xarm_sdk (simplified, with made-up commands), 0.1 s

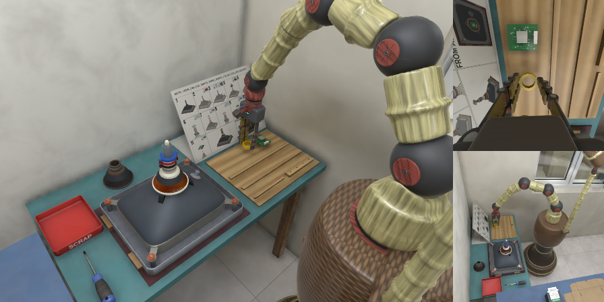R 602 -267 61, 1 0 -100, -98 17 -1, 42. Base. Camera 81 609 834, 45 -63 -63, -79 -61 5
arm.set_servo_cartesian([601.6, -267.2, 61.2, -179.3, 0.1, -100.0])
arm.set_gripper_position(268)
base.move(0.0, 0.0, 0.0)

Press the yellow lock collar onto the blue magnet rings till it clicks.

arm.set_servo_cartesian([603.1, -225.1, 98.8, -179.7, 0.2, -99.9])
arm.set_gripper_position(202)
